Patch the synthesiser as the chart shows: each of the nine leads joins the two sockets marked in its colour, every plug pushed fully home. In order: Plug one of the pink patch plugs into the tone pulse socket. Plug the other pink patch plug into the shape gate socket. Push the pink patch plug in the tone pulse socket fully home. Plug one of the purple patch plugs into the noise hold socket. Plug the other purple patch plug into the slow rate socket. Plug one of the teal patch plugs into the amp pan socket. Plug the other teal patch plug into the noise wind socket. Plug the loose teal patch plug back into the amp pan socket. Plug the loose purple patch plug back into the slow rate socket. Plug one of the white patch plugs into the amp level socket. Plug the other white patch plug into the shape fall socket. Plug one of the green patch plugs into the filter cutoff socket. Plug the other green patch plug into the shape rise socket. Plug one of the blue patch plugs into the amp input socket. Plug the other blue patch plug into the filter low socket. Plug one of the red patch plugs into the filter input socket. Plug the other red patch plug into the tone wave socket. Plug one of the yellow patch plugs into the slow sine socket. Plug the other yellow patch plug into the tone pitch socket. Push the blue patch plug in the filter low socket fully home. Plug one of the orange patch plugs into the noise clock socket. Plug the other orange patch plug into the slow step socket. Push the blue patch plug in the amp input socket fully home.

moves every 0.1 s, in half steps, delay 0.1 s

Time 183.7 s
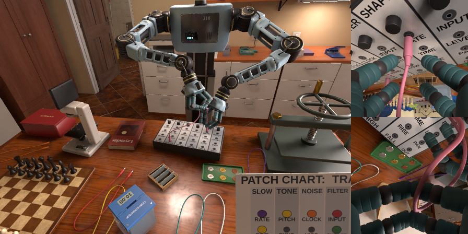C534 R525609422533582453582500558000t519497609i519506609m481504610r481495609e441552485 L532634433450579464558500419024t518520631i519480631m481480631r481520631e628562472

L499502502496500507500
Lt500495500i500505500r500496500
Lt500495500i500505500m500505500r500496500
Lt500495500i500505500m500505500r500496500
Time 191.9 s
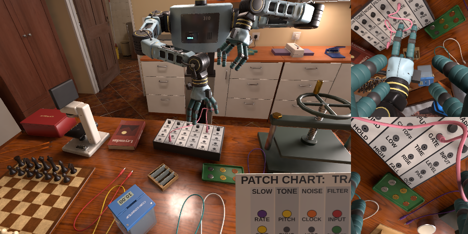C534 R525612419509599488581500558112t519437632i519564632m481565632r481436632e463547476 L552564437465590473561500421048t518532631i519468631m481468631r481531631e641530477

R498496503
R497474505
R494446510
R484414530
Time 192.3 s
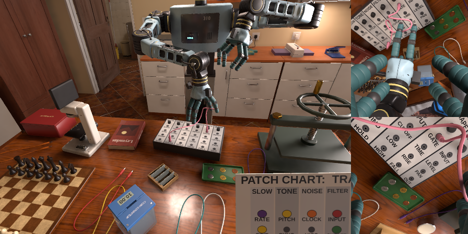C534 R525610420509599487581500558112t519434631i519566631m481566631r481434631e462547476 L552564437465590473561500421048t518532631i519468631m481468631r481531631e641530477

R473394554498500499500e436452512
R470370559494500494500e429440515
R473354551491498492500
R480360537489498491500
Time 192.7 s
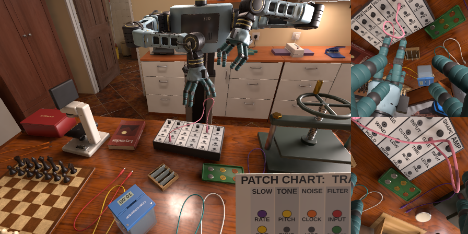C534 R521592427510598485582500558112t519434631i519566631m481566631r481434631e453539477 L552564437465590473561500421048t518532631i519468631m481468631r481531631e641530477

R487382525491500492500
R493422515
R497460508498500499500
hold
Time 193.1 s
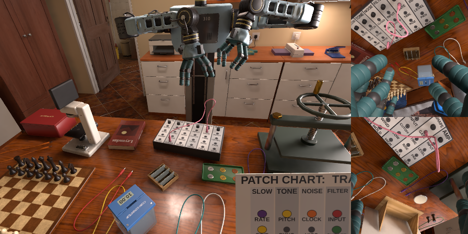C534 R520573430515597479581500558112t519434631i519566631m481566631r481434631e446531480 L551564437465590473561500421048t518532631i519468631m481468631r481531631e641530477

hold
hold
R460490522495502497500t500509500i500490500m500491500r500509500
R420480542489502491500t500512500i500488500m500488500r500512500
